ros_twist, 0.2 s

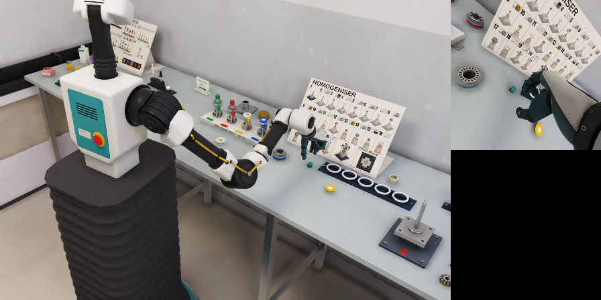R 550 -471 93, 0 0 -100, 97 -23 0, 44, tips 15 17 124, 24 76 125, 7 76 125, -10 40 66, -22 39 59. Base. Camera -822 -894 1017, 72 42 -55, 52 -86 2

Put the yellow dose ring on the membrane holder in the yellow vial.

twist: {linear: {x: -0.123, y: -0.243, z: -0.055}, angular: {x: 0.00, y: 0.00, z: 0.00}}
gripper: {position: 0.044}
thumb: {thumb_x: 0.000, thumb_y: 0.000, thumb_z: 0.000}
index: {index_x: 0.000, index_y: 0.000, index_z: 0.000}
middle: {middle_x: 0.000, middle_y: 0.000, middle_z: 0.000}
ring: {ring_x: 0.000, ring_y: 0.000, ring_z: 0.000}
little: {little_x: 0.000, little_y: 0.000, little_z: 0.000}
cmd_vel: {linear: {x: 0.000, y: 0.000}, angular: {z: 0.00}}
